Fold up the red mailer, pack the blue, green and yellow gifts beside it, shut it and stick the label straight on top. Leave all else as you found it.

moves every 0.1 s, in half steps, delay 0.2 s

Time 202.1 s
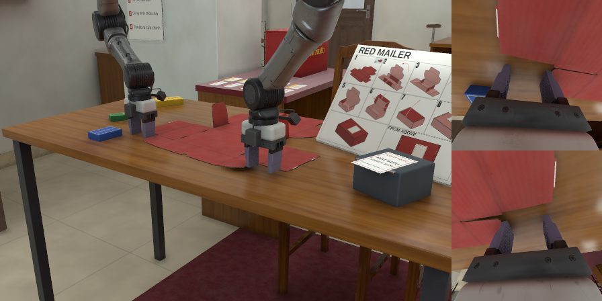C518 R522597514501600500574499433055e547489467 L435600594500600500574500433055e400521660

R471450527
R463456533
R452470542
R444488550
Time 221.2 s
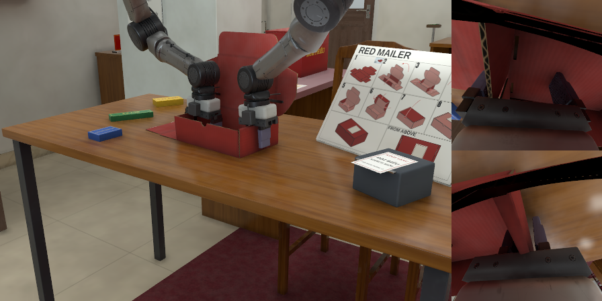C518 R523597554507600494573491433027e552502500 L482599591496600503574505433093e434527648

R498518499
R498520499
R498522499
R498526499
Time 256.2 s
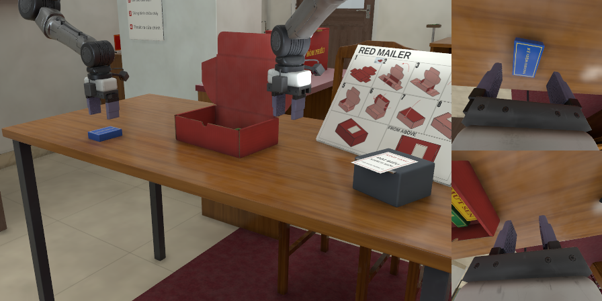C518 R539570531500600500574500433044e556474468 L407584591500600500576500435082e351505639

hold
L500500500
L502502501
Re501496504 Le508498502
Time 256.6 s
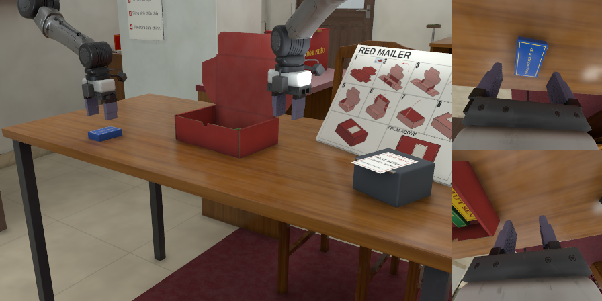C518 R539570531500600500574500433044e556474468 L406584591500600500576500435082e350504640

R500502500e500492508 Le510490501
Re499490510 Le509484497
Re499488512 L498502499e506484493
Re500486513 Le509482492
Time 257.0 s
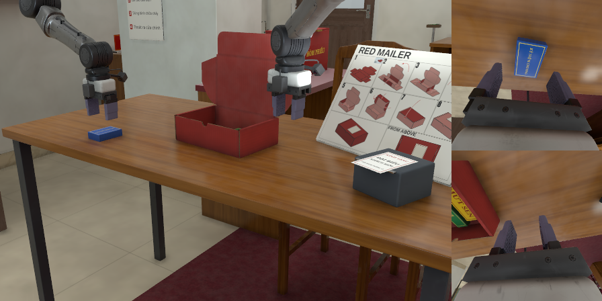C518 R539570531500600500574500433044e556473469 L406584591500600500576500435082e351503640

Re498484514 Le509478490
Re497484516 Le512474489
Re497482516 Le514474489
Re497482518 Le514474489
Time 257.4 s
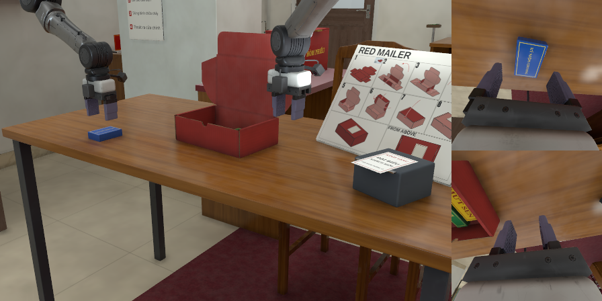C518 R539570531500600500574500433044e556470472 L406584591500600500576500435082e353499638

Re495482517 Le512474487
Re495482517 Le514474487
Re495484517 Le514476489
Re495484515 Le514478489
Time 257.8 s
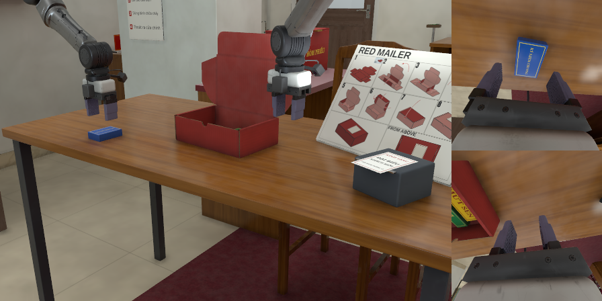C518 R539571531500600500574500433044e555466476 L406585591500600500576500435082e355493636

Re494486513 Le512480489
R500498500e495488511 L500498500e511482491
Re495490509 Le508486494
Re498492508 Le506490495
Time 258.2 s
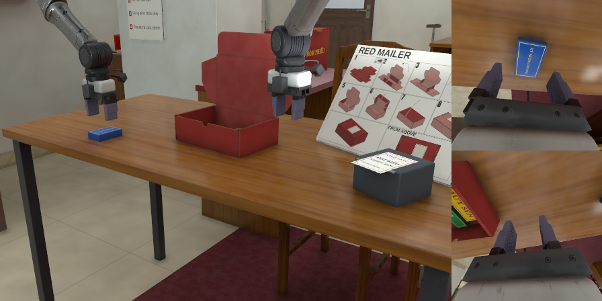C518 R539571531500600500574500433044e554463479 L406585591500600500576500435082e358488634

R500498500 L501498498
hold
hold
hold
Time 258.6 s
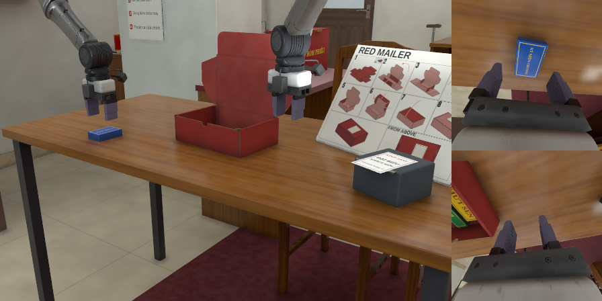C518 R539570531500600500574500433044e554461481 L406584591500600500576500435082e360485633

hold
R497492503502488501493 L504498501500502500500
R493484508504476501500 L506498502502504501500
R492480512506470502500
R492478514506466502500
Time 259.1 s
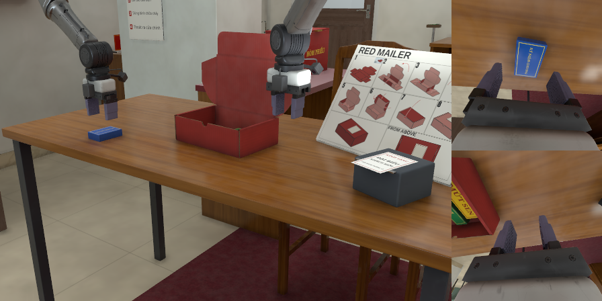C518 R538569531500600501578501437044e554461480 L407584591500600500575500434082e360486633

R492476514506464502500
R492476514508464502500
R495476515508464502500e514478510
R497478516506464502500e516476515
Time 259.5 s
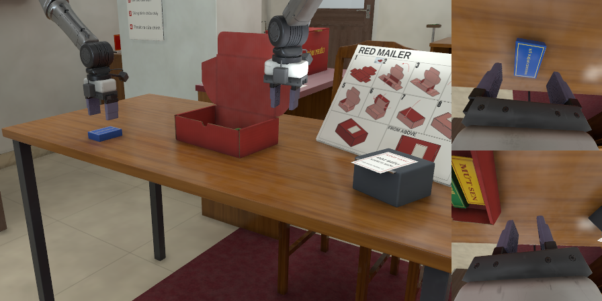C518 R536564534498600505591504459037e556458481 L407584591500600501575500434082e360486633

R501476519506464502500 L502500501
R499476518506464502500e511484505
R499476518508464502500e506486500
R499478516508464502500e508486502
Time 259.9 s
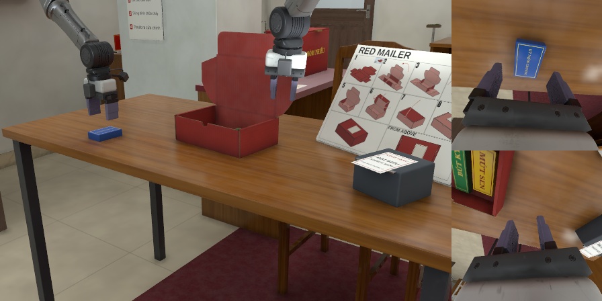C518 R536559538494599509599507485037e559453483 L407584591500600501575501434082e360486632

R501476519508464502500e508486502
R501476517506464502500e506488502
R501476517506464502500e508484507
R501478517506464502500e509484505
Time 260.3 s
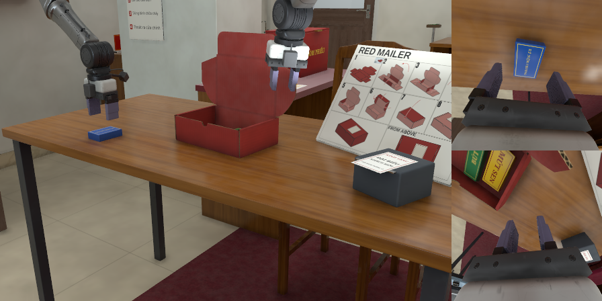C518 R536554542490599512599508513037e561450484 L407584591500600501575500434082e360486633

R501478517508464502500e506488502
R501476517508464502500e507486504
R501476517506464502500e507488506
R501476519506464502500e505490504
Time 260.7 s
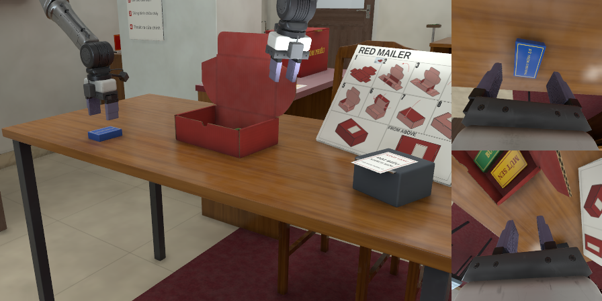C518 R536549545485598514591508540037e562447484 L407584591500600501575500434082e360486632

R499478518508464502500
R505478520508464502500
R522478538506470502500
R540480556504476501500e511494533
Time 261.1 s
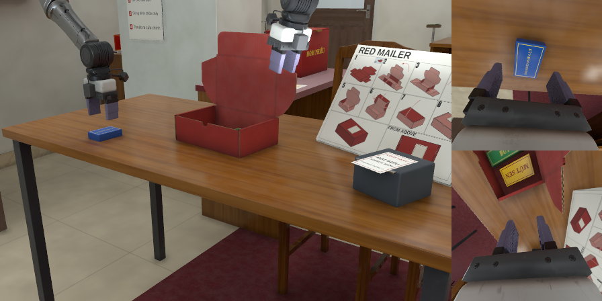C518 R536544549480597514577507563037e564444486 L407584591500600501575500434082e360486633

R547486560502486501500
R542494548
R529496529
hold
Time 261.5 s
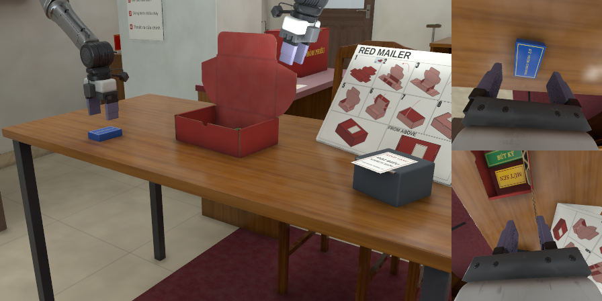C518 R544541560477596513567506574037e566442493 L407584591500600501575500434082e360486632

hold
hold
L500518500
L500538500500498500500
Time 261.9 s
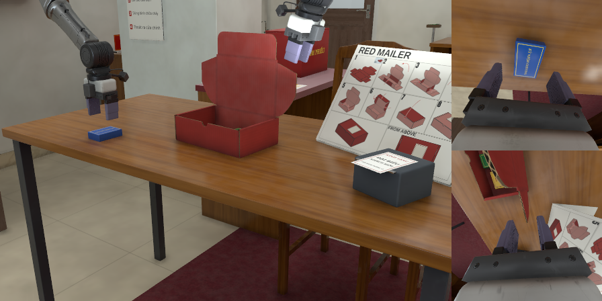C518 R547540562477596513567506574037e567442496 L407584591500600501575500434082e360486632

R500500500 L500546500
L500546500498498499473
L500544500500498500500
L501538498500496500500
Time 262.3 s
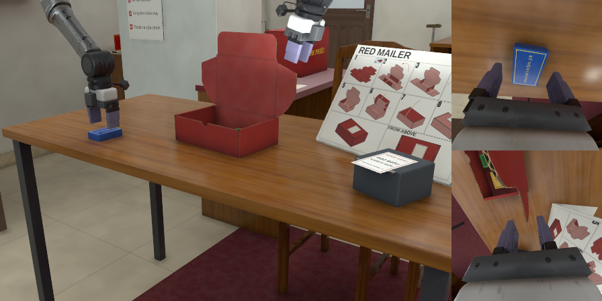C518 R547540563477596513567506574037e567442496 L407592591500600501575500434082e363488630

L501522498
hold
L499500502
hold
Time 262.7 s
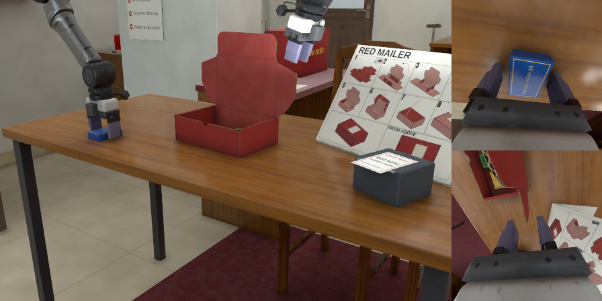C518 R547540563477596513567506574037e567442496 L407599591500600500577500436082e366491626

hold
hold
hold
hold
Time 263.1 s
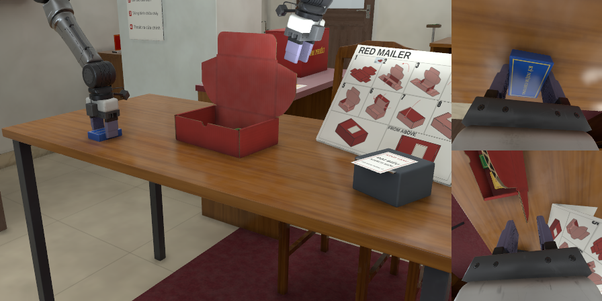C518 R547540563477596513567506574037e567442496 L407598591500600500577500436058e366491626

L500470500500500500497
L500436500e473476529
L499414502e466468536
L510408501e470468533
L537418496
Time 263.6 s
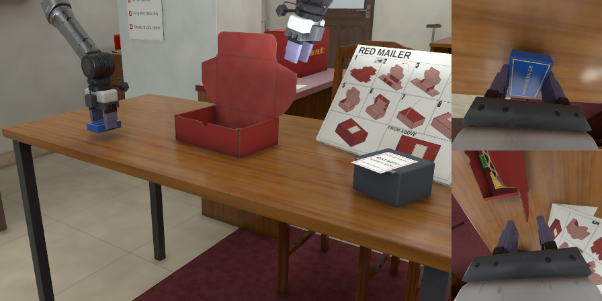C518 R546540563477596513567506574037e567442496 L407590591500600500577500436057e363488629

L564438494500502500500
L590466493
L600488492500502500500
L604498493
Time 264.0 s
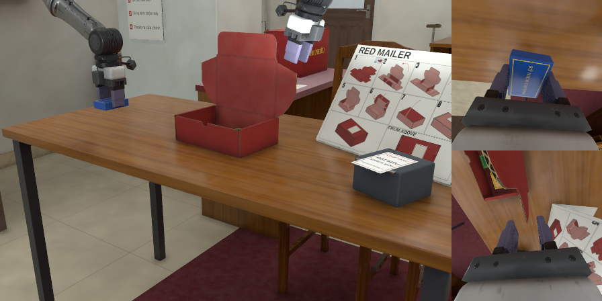C518 R547540563477596513567506574037e567442496 L417574590500600500576500435057e360485634

L602500493e572544482
L602500494500502500500
L602500494
L602498493500502500500
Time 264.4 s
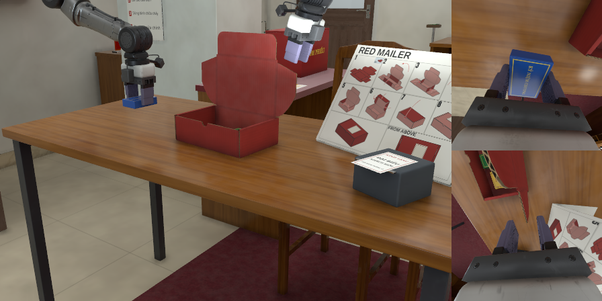C518 R547540563477596513567506574037e567442496 L439573589500600500576500435057e373494630

L602498493
L602498494
L600500492500502500500e587522482
L600500492e591518483
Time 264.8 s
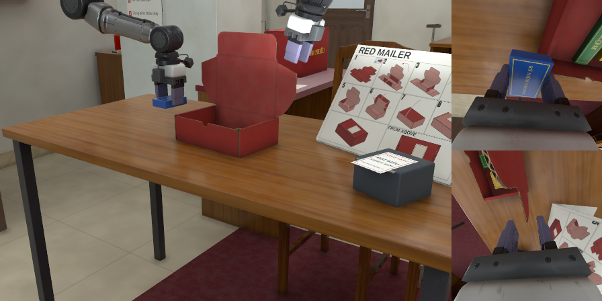C518 R547540563477596513567506574037e567442496 L461573588500600500575500434057e390502625

L598500493e587512482
R500500500 L576510495
L551518496
L523514499
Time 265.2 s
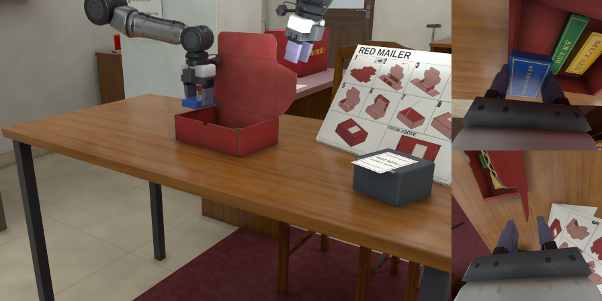C518 R547540563477596513567506574037e567442496 L482574586500600500574500433057e409506620

L508504500
hold
hold
L500516500
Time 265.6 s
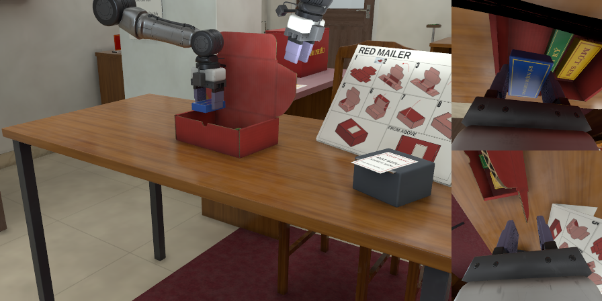C518 R547540563477596513567506574037e567442496 L487576586500600500574500433057e416506618

L500536500500502500500
L500554500
L500564500
L501562502
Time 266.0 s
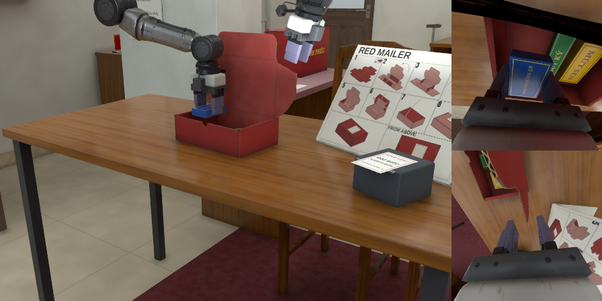C518 R547540563477596513567506574037e567442496 L487582586500600500574500432057e417506617

L503552505
L503540505
L502528501
L500516500
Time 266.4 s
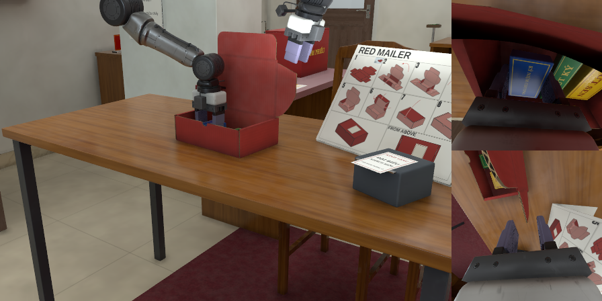C518 R547540563477596513567506574037e567442496 L488594586500600500574501432057e422506614

L500510500500500500508
hold
hold
hold
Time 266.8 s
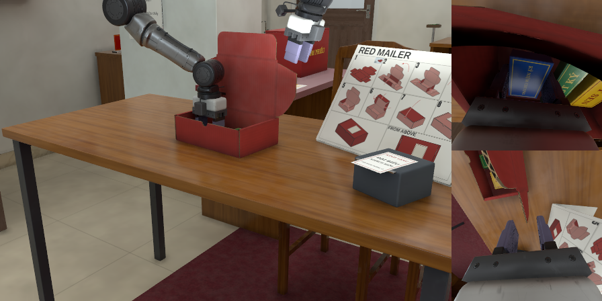C518 R546540563477596513567506574037e567442496 L488598586500600500574501432058e425506612

hold
hold
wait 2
L500472500
L500444500e472502525
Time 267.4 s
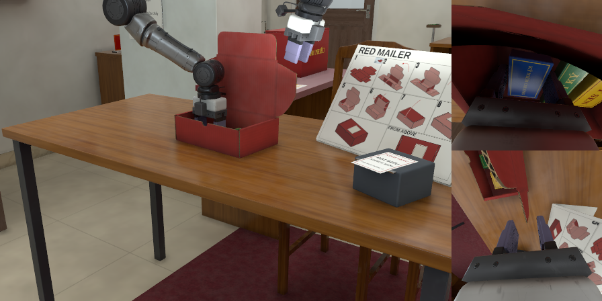C518 R547540563477596513567506574037e567442496 L488598586500600500574501432065e425506612

L500422500
L499410502500502500471
L492408506499510496500
L486418513500522494500
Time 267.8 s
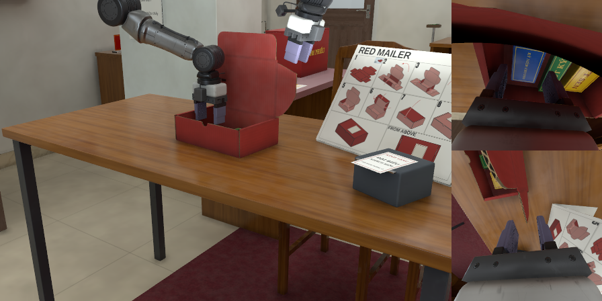C518 R547540563477596513567506574037e567442496 L488585586500600500574500432065e420506616

L480442519500530492500
L478466519498534491500
L475476520499536489500e475488557
L477476520499536489500
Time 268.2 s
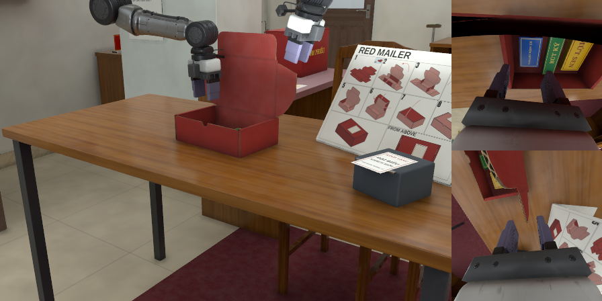C518 R547540563477596513567506574037e567442496 L485570589504600500563497423058e412506624

L479474523499536489500
L479474521499536489500
L478476519499536489500
L478476519499536489500
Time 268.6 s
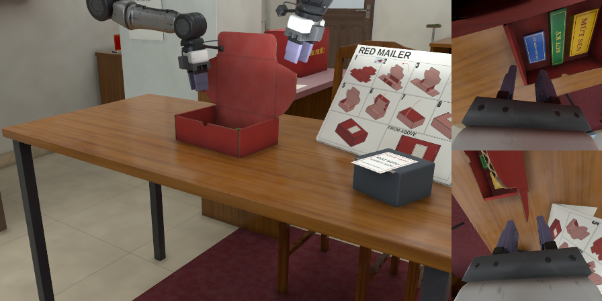C518 R547540563477596513567506574037e567442496 L481565593512599497540492409036e406503636

L477476520499536489500
L477476520499536489500
L477476520499536489500
L478474519499534489500
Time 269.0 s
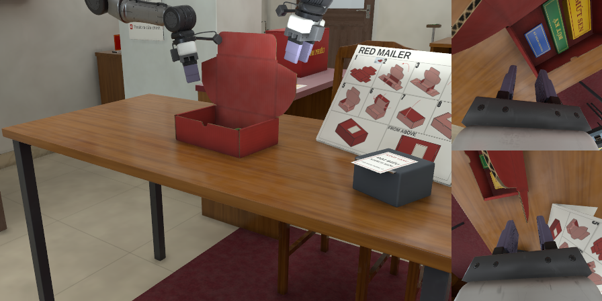C518 R547540563477596513567506574037e567442496 L475559598519598491510489401036e401498647

L478474519499534489500
L478476519499536489500
L477476520499536489500e492462554
L480474519499536489500
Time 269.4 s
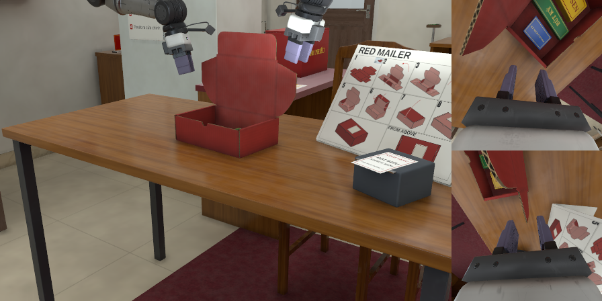C518 R547540563477596513567506574037e567442496 L470553602524596485482489402036e397492658

L488474519499536489500
L497476518499536489500
L511476520499536489500
L522476523500534492500
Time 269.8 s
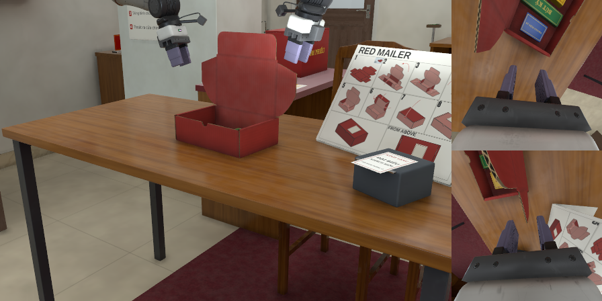C518 R546540563477596513567506574037e567442496 L466548606527594477456491411036e396484669

L538476542500530492500
L547480560498522493500
L547486568499512496500
L539492557
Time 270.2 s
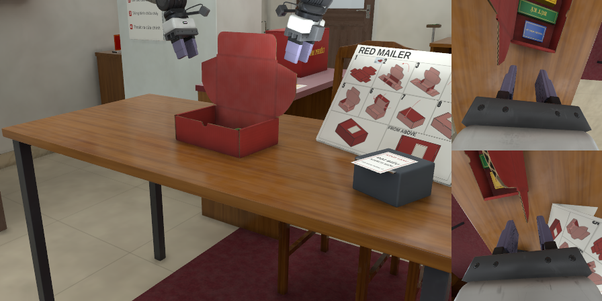C518 R547540562477596513567506574037e567442496 L472542613527592471435495424036e400477677

L523498534
hold
hold
hold
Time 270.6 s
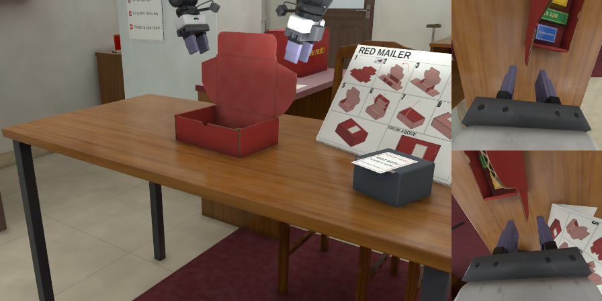C518 R547540563477596513567506574037e567442496 L479541624527591470433496426036e404471683

R494520500502500499500 L505518491502500499500
R487540500505500497500 L509538484
R483552501503500497500 L509548478502500499500
R484552506503500497464 L512550481503500497464
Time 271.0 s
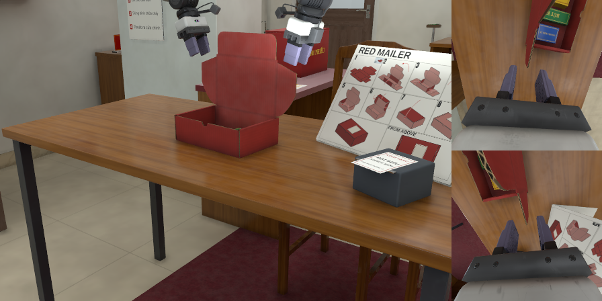C518 R546542563478596514567505574037e567443496 L480542623528591470433497426036e405472682

R487554509 L513550483
R488550507501500498500 L513546483
R494530505 L509528492
R498510501 L505510497
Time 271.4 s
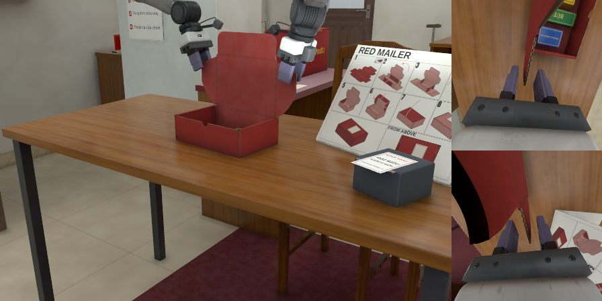C518 R542555564479597516567502574034e564451500 L482555618529591472433498426026e408479677

R502500501
hold
hold
hold
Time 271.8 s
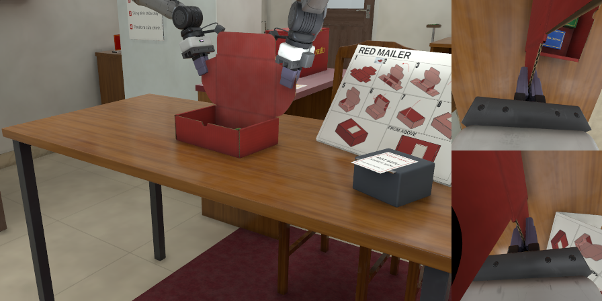C518 R542557564480597516567502574003e563454501 L483557618529591472433499426003e410481674

hold
hold
R501498498
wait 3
R497498497500516500500 L495500494500484500500
R492498491501532498500 L491500489502468499500
R487500488501540498500 L486500483502462499500
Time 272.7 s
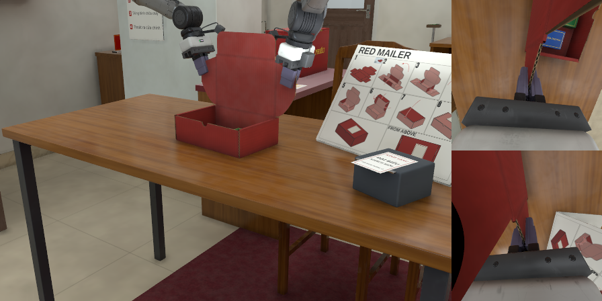C518 R542557564480597516567501574003e563454501 L483557617529591472433499426002e410481674

R486500490500540500500 L488502484500460500500
R490500493502540501500 L492500485500460500500
R488500492502540501500 L492500485501460498500
R486500492502540501500 L494502484501462498500
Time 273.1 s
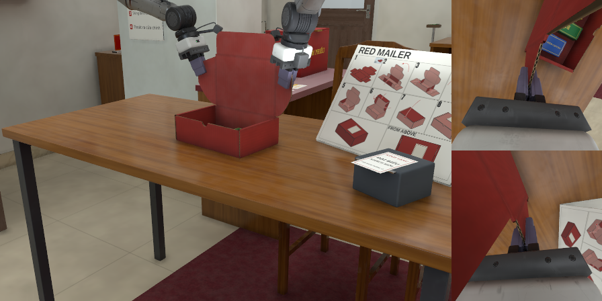C518 R540557562486597521584500554003e560457494 L481557615536591481454500411002e402486668

R487500494502540501500e481518473 L496502484501462498500e478522456
R487500496502540501500 L496500484501460498500e481522453
R486500498502538501500 L497500482501460498500e480524448
R485500495502538501500 L497502482501462498500
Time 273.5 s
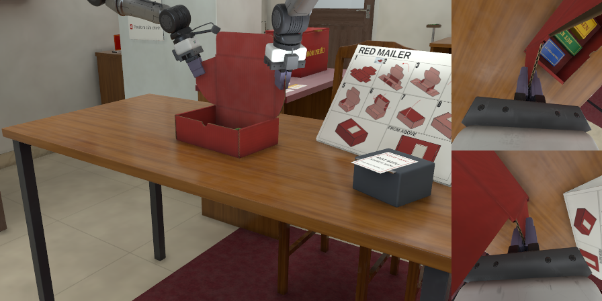C518 R537557561493597525595499531003e556461487 L480557612540591492478501403002e396491658

R486500498502540501500 L499502483501462498500
R485500500502540501500 L501502484501462498500
R485500500502540501500 L503502482501460498500
R485500500502538501500 L503502482501460498500
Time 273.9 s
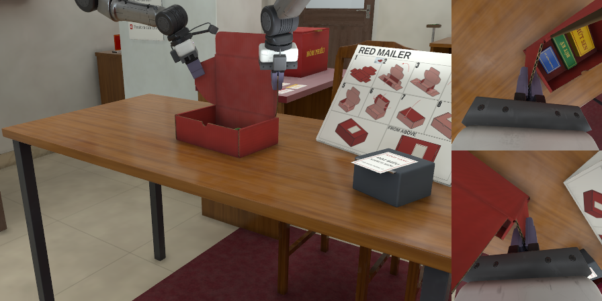C518 R534557560502596527600498499003e550466483 L480557608542591506511501401002e392496646

R487500502502538501500 L505500483501462498500
R486500504502540501500 L506500485501462498500e504514445
R486500504502540501500 L506502485501462498500
R486500504502538501500 L508502486501462498500
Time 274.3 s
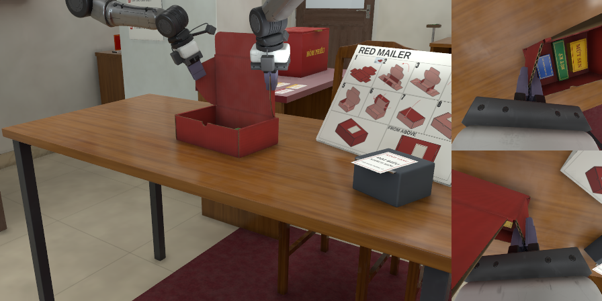C518 R531557560510596527595499470003e545472480 L480557604539590518539501408002e391501633

R488500507502538501500e480522503 L508500486501462498500
R488500507502538501500e481522507 L510500488501462498500
R488500507504538499500 L508502488503462497500
R484506497513528491500 L501508484510472486500
